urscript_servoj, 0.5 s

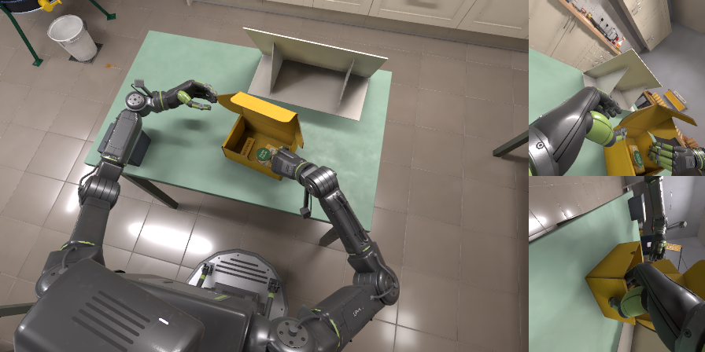R joints 38 41 -38 111 63 -62 -56, 513 -124 57, 58 0 -81, 0 100 1, 4, tips 16 37 124, 20 57 126, 4 55 125, -12 53 122, -28 52 109. L joints 50 29 -28 57 119 -61 8, 627 147 146, -19 -97 -13, -98 18 3, 28, tips 15 -25 125, 21 -68 125, 4 -69 125, -13 -69 121, -27 -71 109. Torso joints 353. Base. Camera 165 -174 909, 32 12 -94, 24 -97 -4
servoj([0.6689, 0.7133, -0.6692, 1.9399, 1.0949, -1.0826, -0.9741]) # right
rq_move(245) # right
set_thumb([0.016, 0.037, 0.124]) # right
set_index([0.020, 0.057, 0.126]) # right
set_middle([0.004, 0.055, 0.125]) # right
set_ring([-0.012, 0.053, 0.122]) # right
set_little([-0.028, 0.052, 0.109]) # right
servoj([0.8643, 0.5144, -0.4973, 0.9875, 2.0690, -1.0576, 0.1467]) # left
rq_move(180) # left
set_thumb([0.015, -0.025, 0.125]) # left
set_index([0.021, -0.068, 0.125]) # left
set_middle([0.004, -0.069, 0.125]) # left
set_ring([-0.013, -0.069, 0.121]) # left
set_little([-0.027, -0.071, 0.109]) # left
set_torso([0.353])
set_base([0.000, 0.000, 0.0000])

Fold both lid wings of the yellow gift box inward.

servoj([0.6655, 0.7138, -0.6691, 1.9381, 1.0939, -1.0790, -0.9770]) # right
rq_move(255) # right
set_thumb([0.016, 0.059, 0.115]) # right
set_index([0.020, 0.041, 0.120]) # right
set_middle([0.004, 0.051, 0.122]) # right
set_ring([-0.012, 0.049, 0.120]) # right
servoj([0.7687, 0.5614, -0.5466, 1.2255, 2.0223, -0.8734, 0.2731]) # left
rq_move(181) # left
set_thumb([0.015, -0.025, 0.124]) # left
set_middle([0.004, -0.069, 0.126]) # left
set_torso([0.354])
